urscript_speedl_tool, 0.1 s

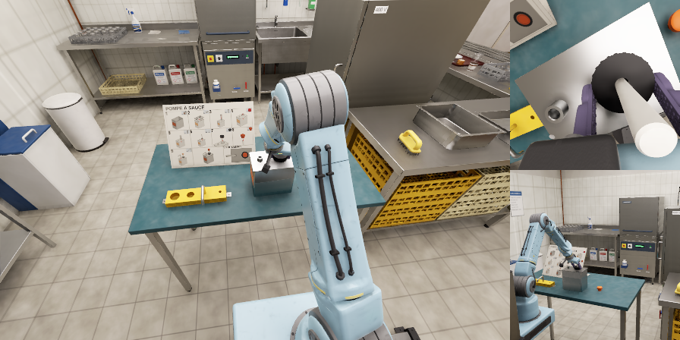R 72 542 641, 6 89 45, 99 -1 -12, 56. Base. Camera 1578, 0 70 72, 100 0 0

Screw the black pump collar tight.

speedl(in_tool([0.034, -0.010, 0.018, -0.65, 0.00, 1.26]), a=5)
rq_move(90)
set_base([0.000, 0.000, 0.00])
